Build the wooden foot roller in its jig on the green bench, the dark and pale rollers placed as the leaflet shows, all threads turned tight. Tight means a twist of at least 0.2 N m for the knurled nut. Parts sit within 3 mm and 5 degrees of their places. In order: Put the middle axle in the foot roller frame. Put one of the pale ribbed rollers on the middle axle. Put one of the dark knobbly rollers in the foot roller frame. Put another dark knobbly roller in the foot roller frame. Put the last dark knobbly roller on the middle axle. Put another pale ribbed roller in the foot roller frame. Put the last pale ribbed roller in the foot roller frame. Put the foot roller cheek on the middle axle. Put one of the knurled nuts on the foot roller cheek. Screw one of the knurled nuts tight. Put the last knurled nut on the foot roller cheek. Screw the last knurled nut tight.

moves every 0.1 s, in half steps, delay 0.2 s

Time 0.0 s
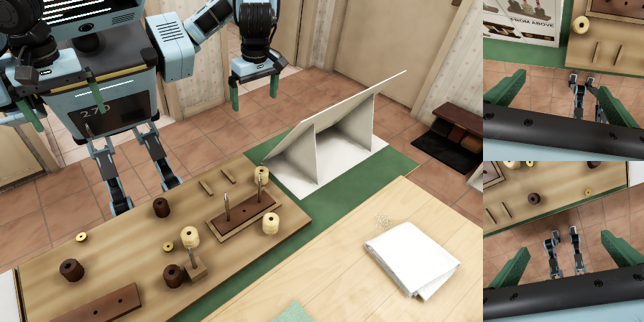C545 R410592373501600500413501451110e337563372 L506616422500600500413501451110e504564500

hold
B501501500
B502505502
B504509504
B507514505
B509518507
B510522508
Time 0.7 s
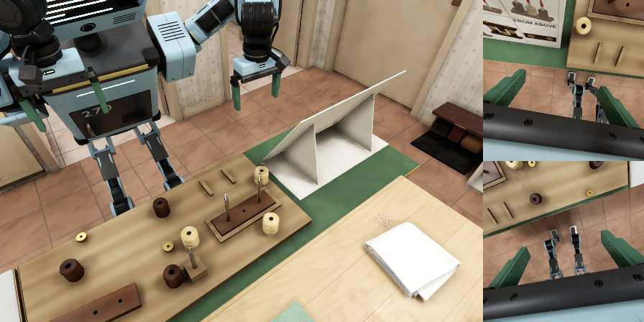C545 R412592374501600500413501450110e339563372 L508616423501600500413501451110e506564501

B512526510
B514529511
B515531512
B516533513
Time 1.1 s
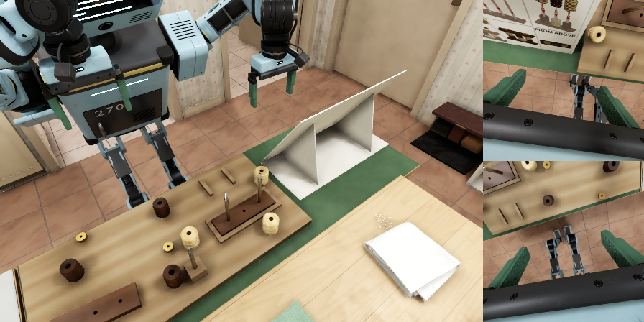C545 R425592376501600500414501448110e353563372 L520616427501600500414501449110e516564505

B517535513
B517537514
B517537514
B518537514
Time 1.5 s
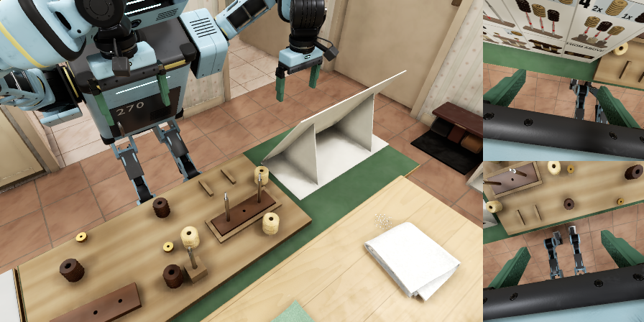C545 R446592379501600500416501445110e373563373 L538616434501600500416501446110e531564512

B517536514
B517535514
B516534513
B515532512
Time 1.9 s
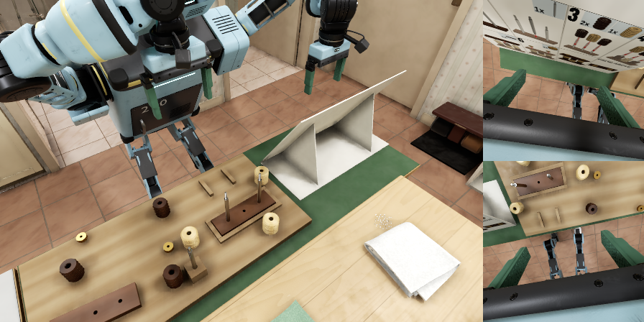C545 R469592384501600500419501441110e396563374 L559616442500600500419501442110e548564520

B514529511
B512525510
B510522508
B509518506
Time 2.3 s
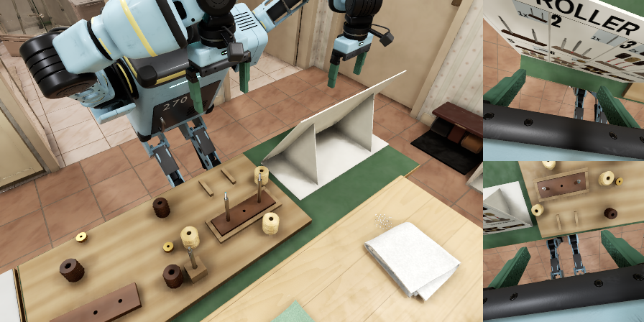C545 R489592389500600500421500438110e416563376 L576616451500600500421500439110e563564528

B507514505
B504509504
B502505502
hold
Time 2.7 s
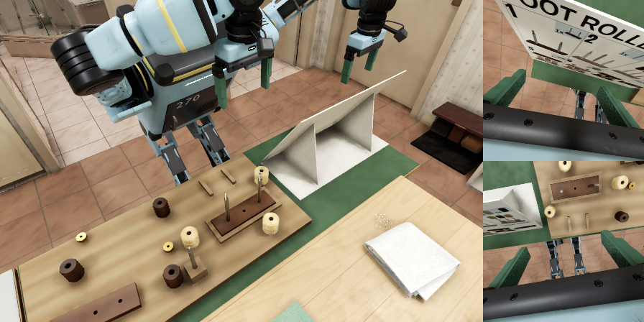C545 R500592392500600500423500437110e428563378 L586616456500600500422500437110e571564532

hold
hold
hold
hold
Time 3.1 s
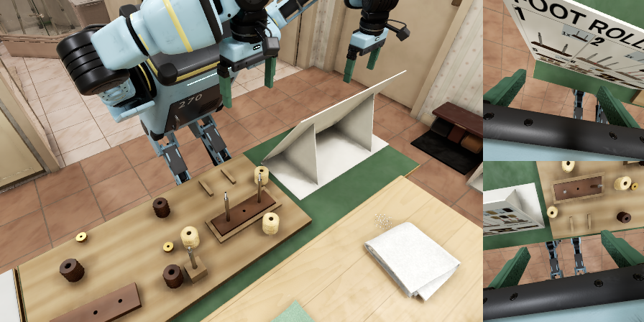C545 R501592392501600500423501437110e429563378 L587616457500600500422501437110e572564533

R493506491500508500500
R484512477500518500500
R477516466500528500500
R473520460500534500500
